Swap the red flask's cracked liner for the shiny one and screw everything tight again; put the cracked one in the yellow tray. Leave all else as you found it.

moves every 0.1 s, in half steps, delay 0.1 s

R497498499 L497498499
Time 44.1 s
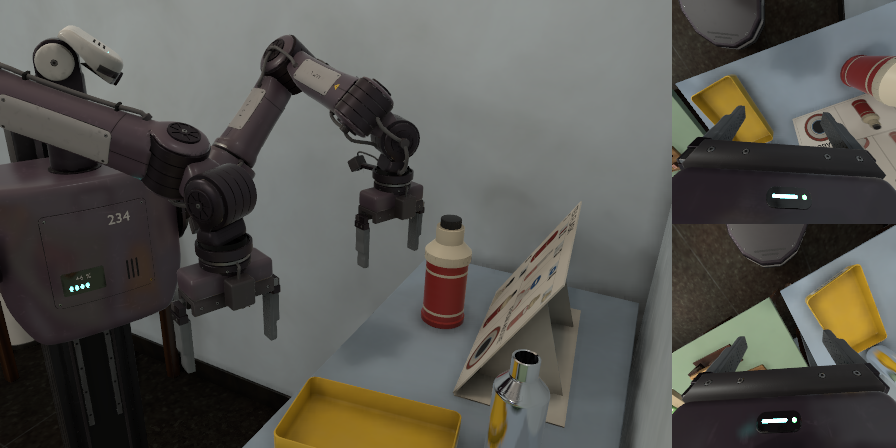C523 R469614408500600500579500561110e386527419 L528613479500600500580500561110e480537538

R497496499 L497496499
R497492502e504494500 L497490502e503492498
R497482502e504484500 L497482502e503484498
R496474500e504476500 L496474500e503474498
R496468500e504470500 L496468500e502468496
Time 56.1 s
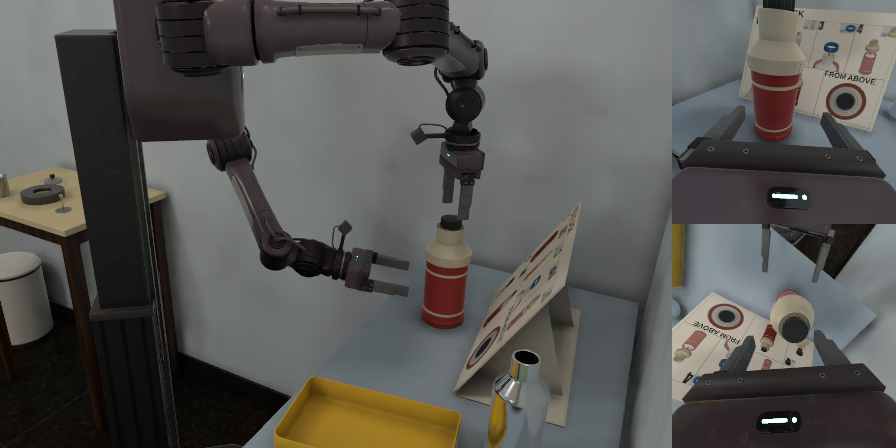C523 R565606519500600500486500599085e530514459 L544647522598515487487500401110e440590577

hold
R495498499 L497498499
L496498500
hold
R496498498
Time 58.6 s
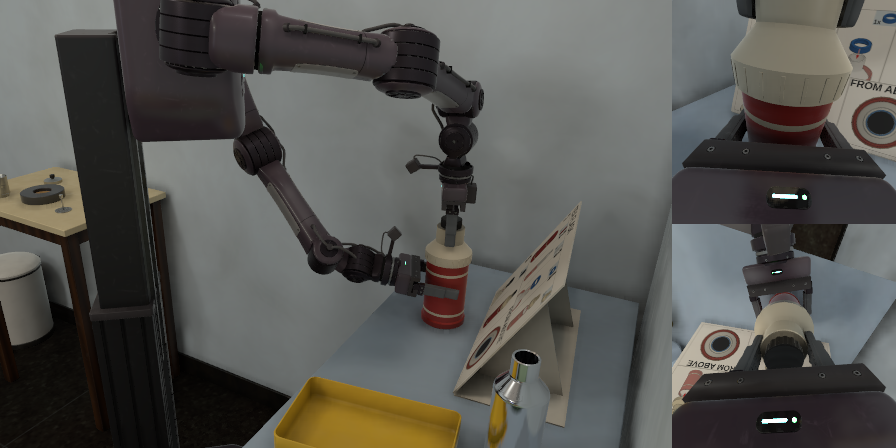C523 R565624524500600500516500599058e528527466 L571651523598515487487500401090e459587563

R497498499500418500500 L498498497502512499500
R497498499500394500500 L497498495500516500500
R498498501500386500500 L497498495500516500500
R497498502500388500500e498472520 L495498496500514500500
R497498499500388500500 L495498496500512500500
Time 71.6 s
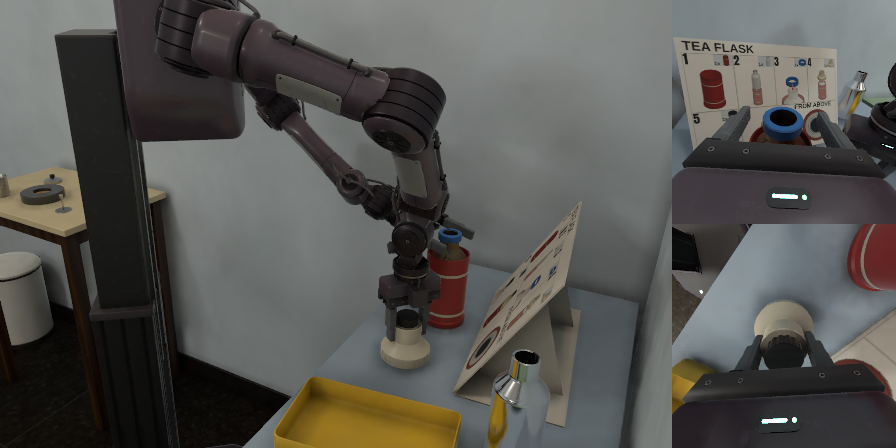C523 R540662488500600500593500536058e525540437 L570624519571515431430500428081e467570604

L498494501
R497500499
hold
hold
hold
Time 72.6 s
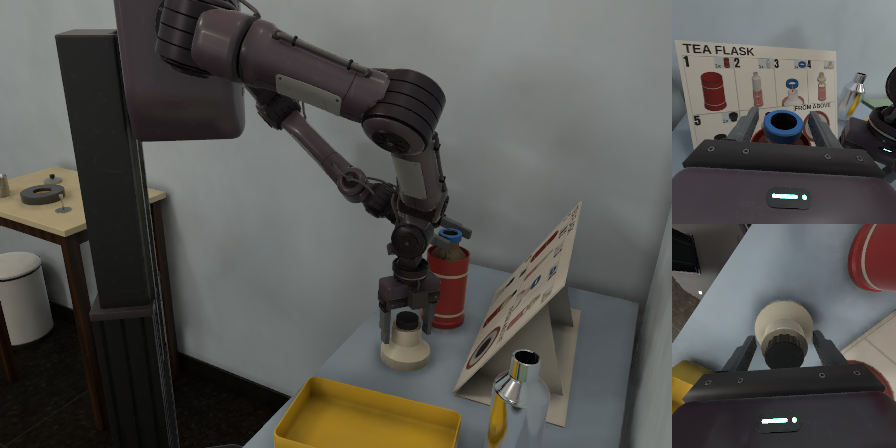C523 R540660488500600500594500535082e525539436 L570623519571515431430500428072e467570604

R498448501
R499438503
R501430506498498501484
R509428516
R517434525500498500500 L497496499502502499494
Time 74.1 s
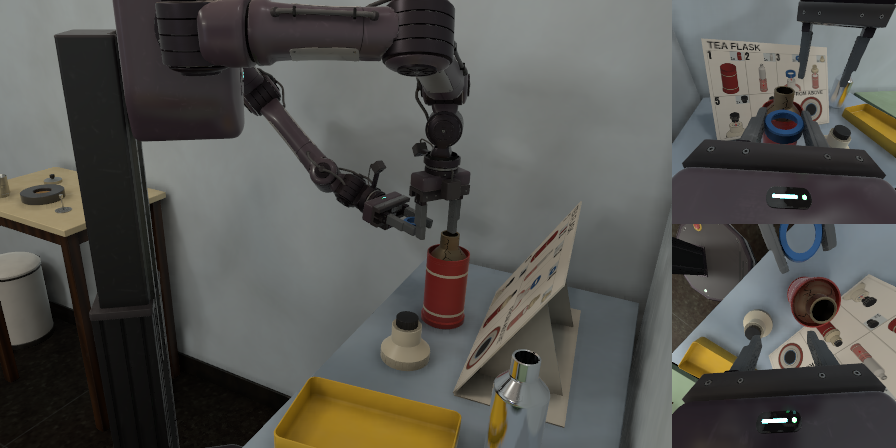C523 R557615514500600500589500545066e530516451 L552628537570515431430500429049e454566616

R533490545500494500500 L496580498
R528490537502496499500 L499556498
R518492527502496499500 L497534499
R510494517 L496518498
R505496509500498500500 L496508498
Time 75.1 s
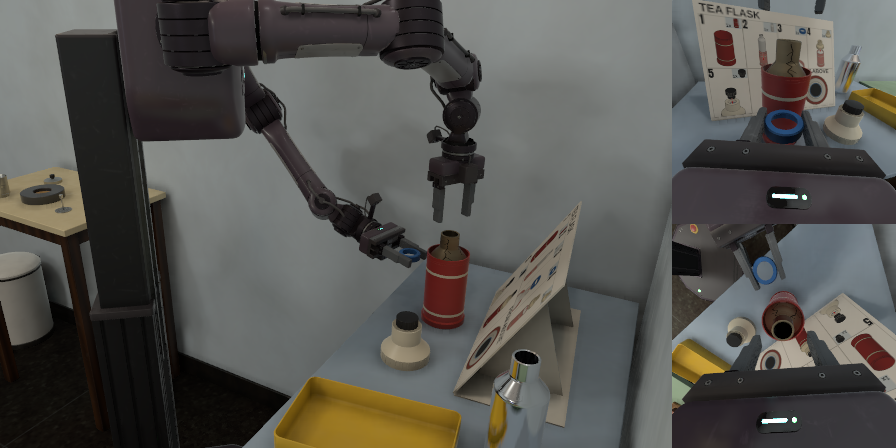C523 R565613525500600500587500550066e529516465 L552643537571515431430500429049e456574607

hold
hold
L499498498
R497500495
hold
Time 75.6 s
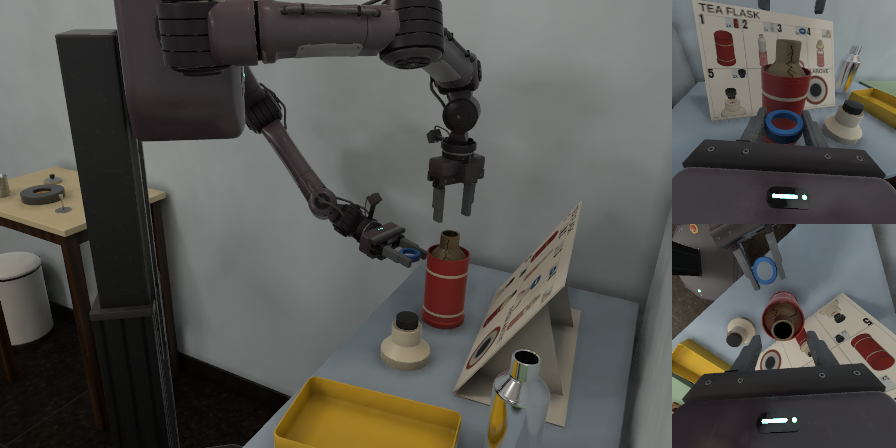C523 R565612525500600500587500550066e529516465 L552643537571515431430500429049e456574607

L498496497
hold
hold
R498508497 L499500498
R498522497
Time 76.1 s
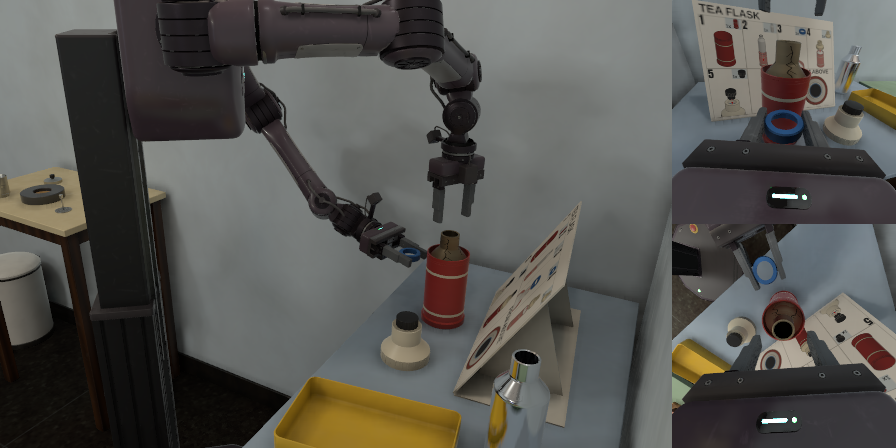C523 R565613524500600500587500550066e529516465 L552643537571515431430500429049e456573607

R497540495
R499550494
R497546495
R498532497502500499468
R496520498
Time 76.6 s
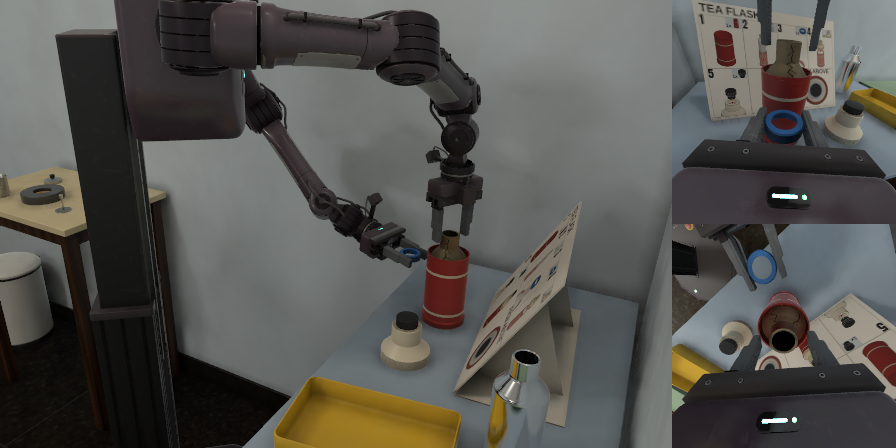C523 R565625524500600500587500550066e528523467 L552643537571515431430500429049e456574607

R497512495
hold
hold
hold
hold
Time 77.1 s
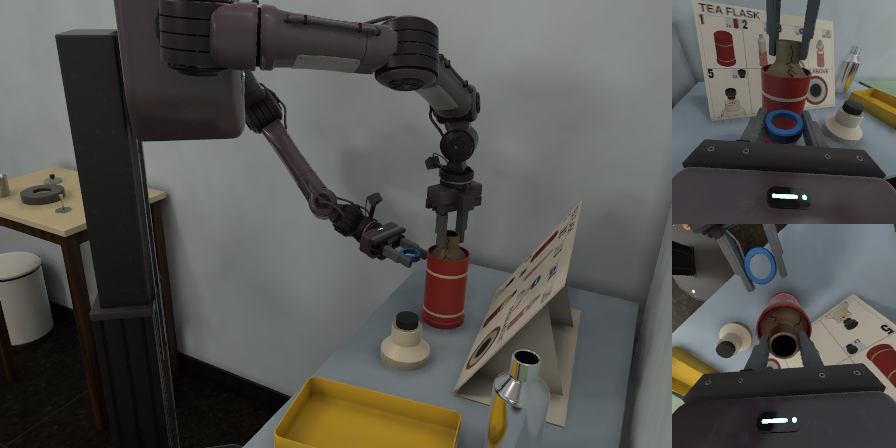C523 R565627524500600500587500550040e528524467 L552643537571515431430500429049e456574607

hold
hold
R496482498
R496462498
R498432497
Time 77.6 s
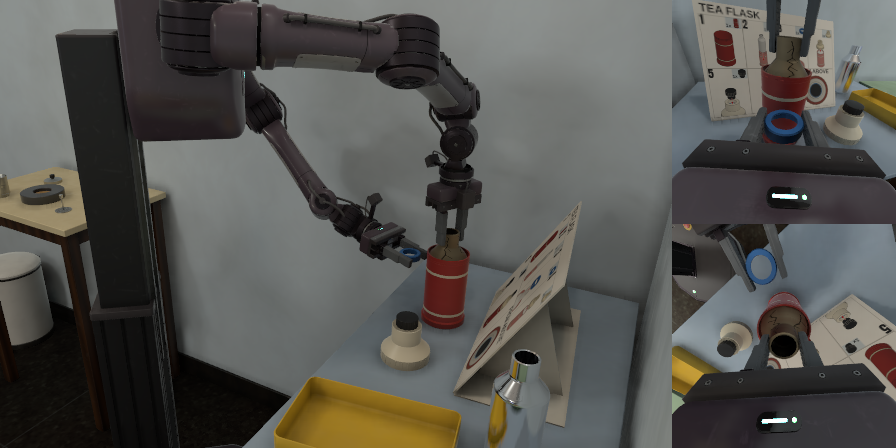C523 R565624524500600500587500550040e529523467 L552643537571515431430500429049e456574607

R498408497
R496394498
R496392498e496428500
R496394498e490416506
R496394498e485420506
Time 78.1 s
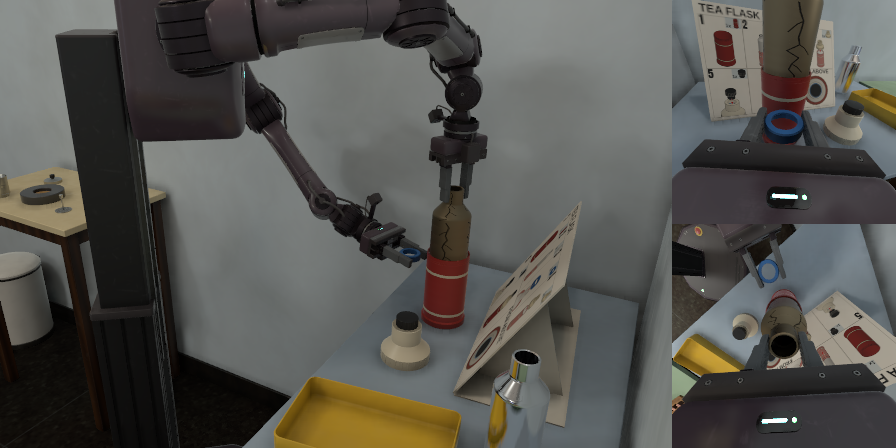C523 R565599524500600500587500550040e529508463 L552643537571515431430500429049e456574607

R495406491e484432500
R492424479500504500500e485444490
R482458450500508500500
R474490423500512500500
R467510408500516500500
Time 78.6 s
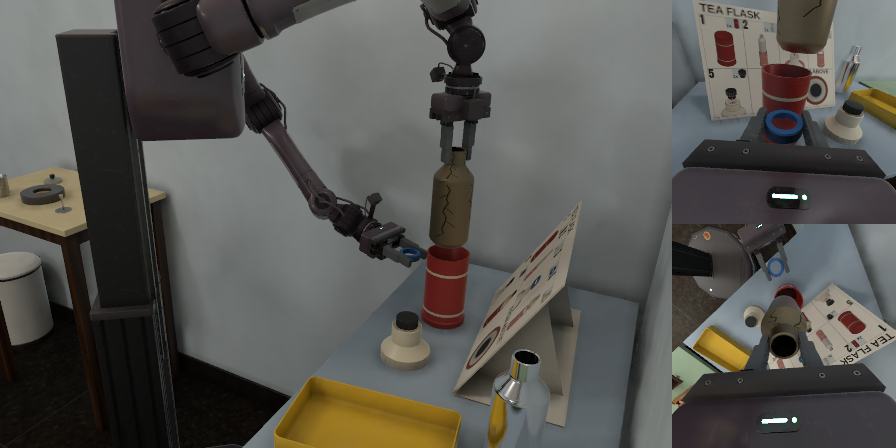C523 R563580517500600500589500546040e525490456 L552643537571515431430500429049e456574607

R466516402500516500500
R463522401500516500500
R463526404500518500500
R465530407498516501500
R465532407498516501500
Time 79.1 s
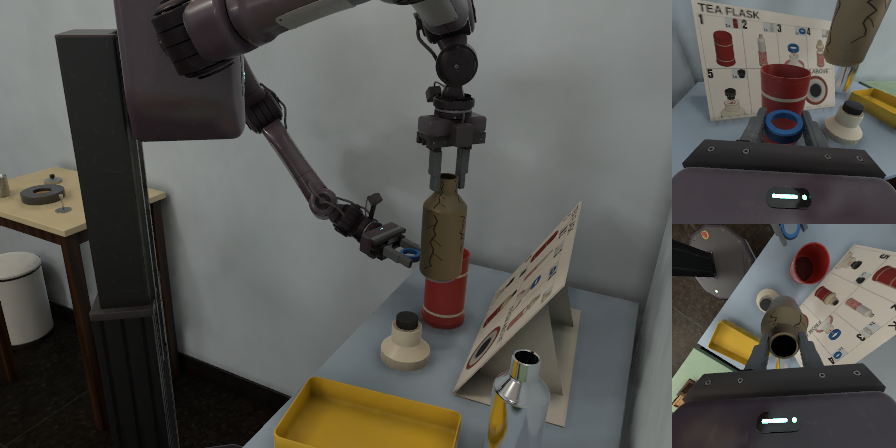C523 R553587487501600500595499530040e521494425 L552643537571515431430500429049e456573607

R465534407500516500500
R465536407501516502500e460522424
R465536407499516503500
R465534407498516501500
R465534407500516500500
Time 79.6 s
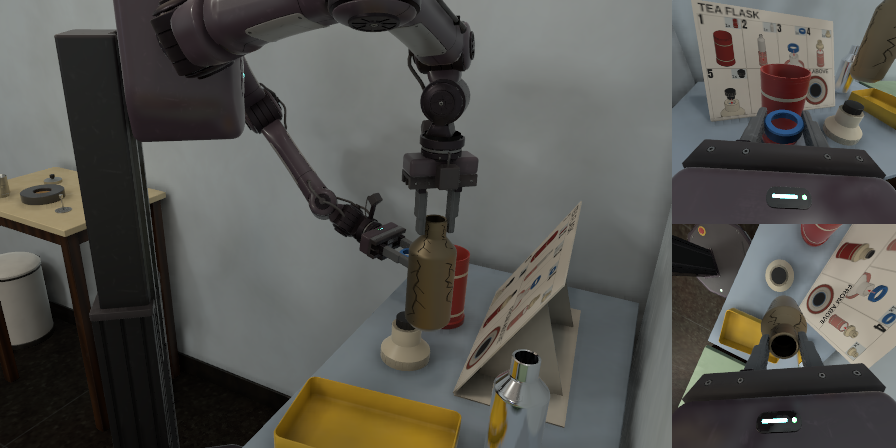C523 R545597464500600500599500516040e511499407 L552643537571515431430500429049e456574607

R466534409500516500500
R466534409500516500500
R464534410500516500500
R464534410498516501500e425548451
R467532415498514501500
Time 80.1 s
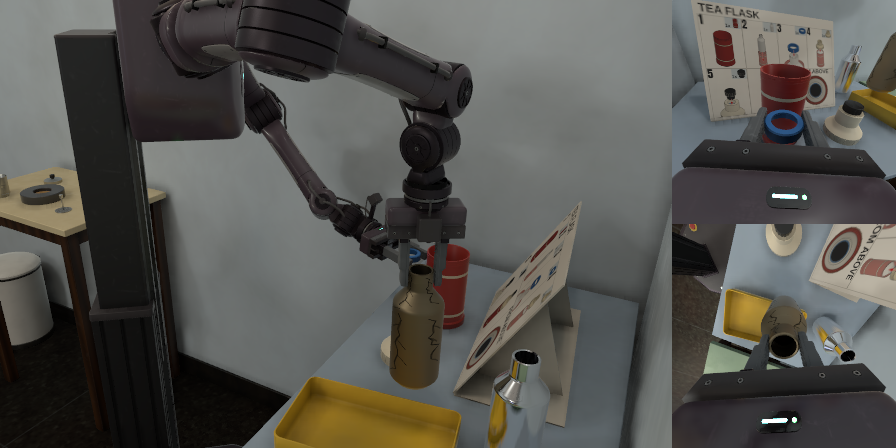C523 R535607438500600501600500500040e492510388 L552643537571515431430500429049e456574607

R473524430500512500500
R481516451500510500500
R486510471
R492504486498502501500
hold
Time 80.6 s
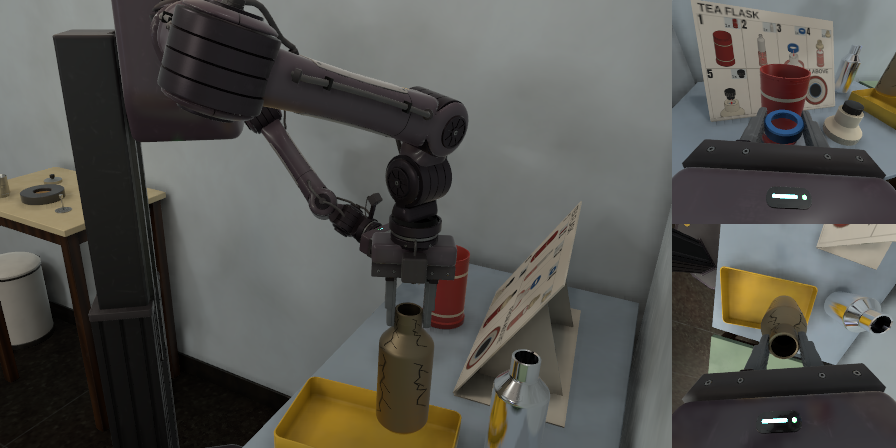C523 R530613423500600500600500491040e476517381 L552643537571515431430500429049e456574607

hold
hold
hold
hold
hold
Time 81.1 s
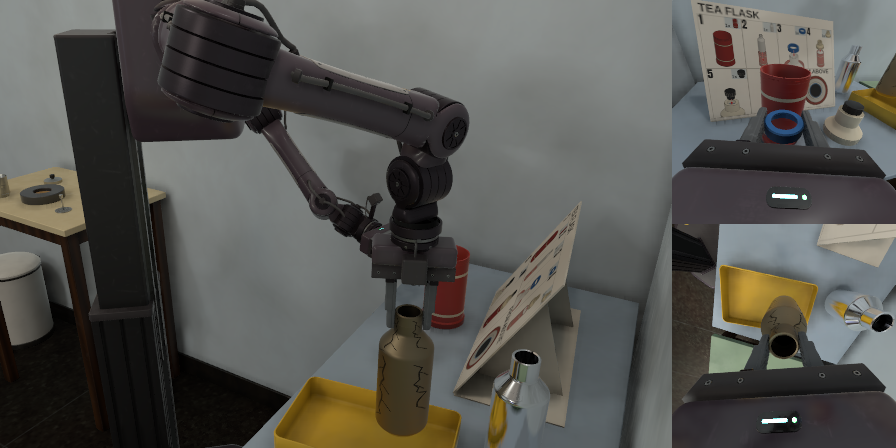C523 R530613423500600500600500491040e476517381 L552643536571515431430500429049e456574607

R499496505
R497496506
hold
hold
R498508501
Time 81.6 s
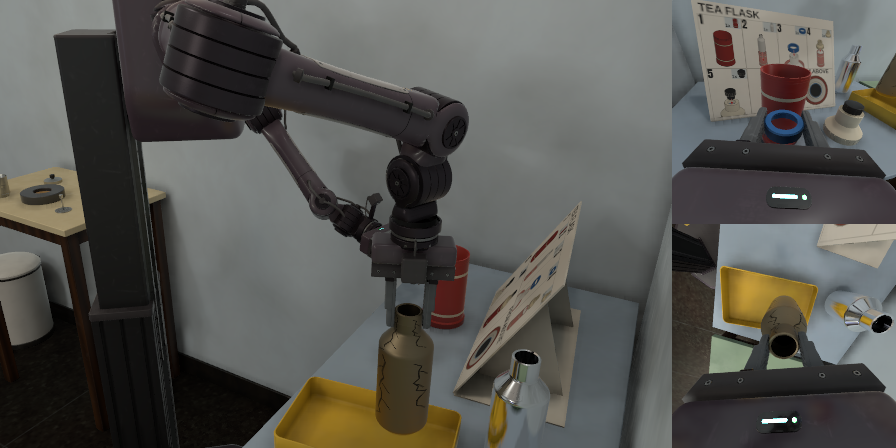C523 R530613423500600500600500491040e476517381 L552643537571515431430500429049e456574607

R498524501
R498542501
R497552502
R497544502e516508507
R497530502e509510504
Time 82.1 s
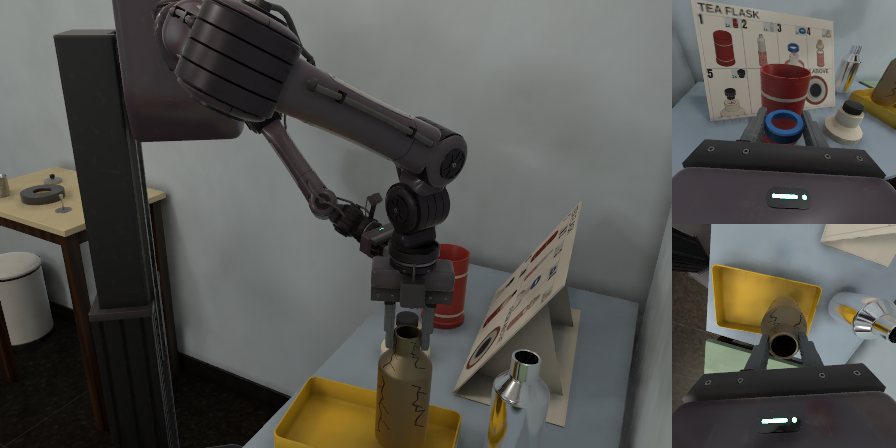C523 R530625423500600500600500491040e481518383 L552643536571515431430500429049e456574607

R497516502
R497510502501500497526
L497498502
hold
R498498501
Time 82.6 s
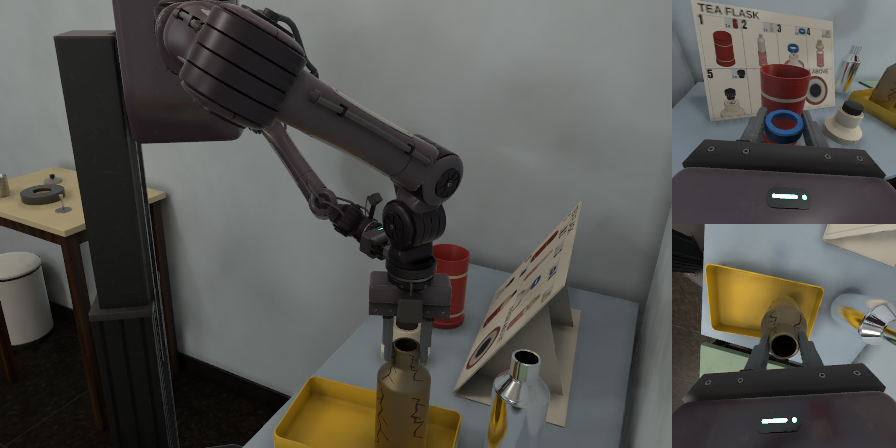C523 R530628423501600500600499491040e481519383 L552643536571515431430500429049e456574608

hold
hold
hold
hold
hold
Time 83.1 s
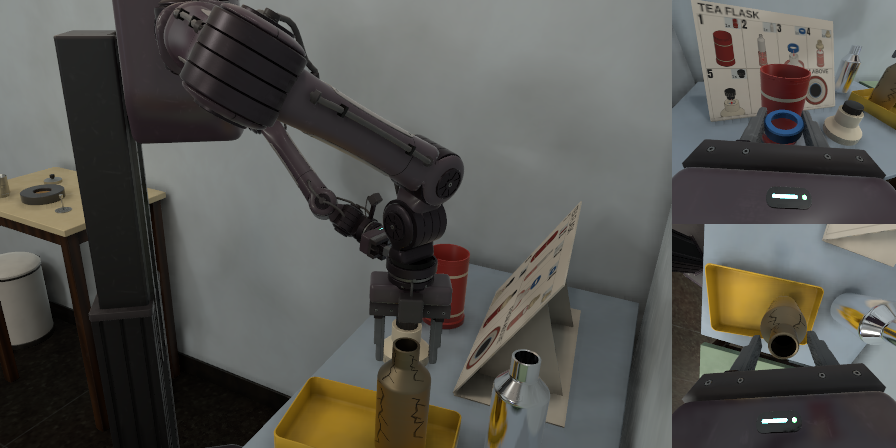C523 R530628423501600500600499491066e481519383 L552643536571515431430500429049e456574608

hold
R497482502498502501500
R498464501
R507446500
R520438498500502500500
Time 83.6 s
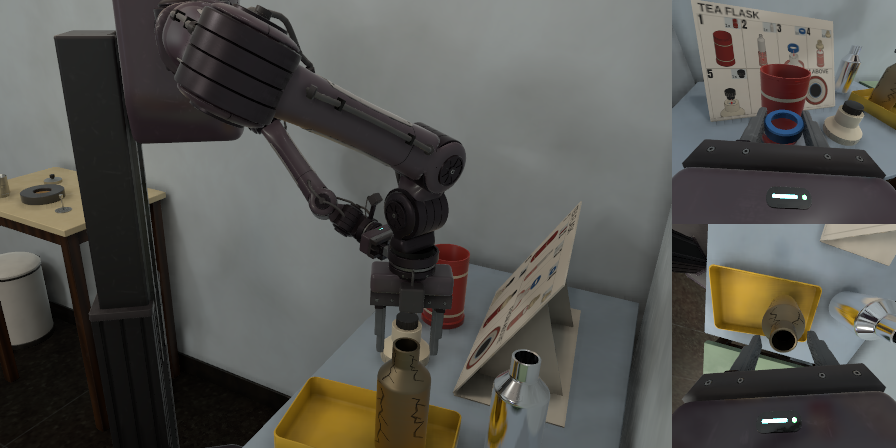C523 R531621423500600500600500490066e479519382 L552643536571515431430500429049e456574608

R548454495500508500500
R577480490500512500500
R597494488501512502500
R601498487500512500500
R601496487499514498500
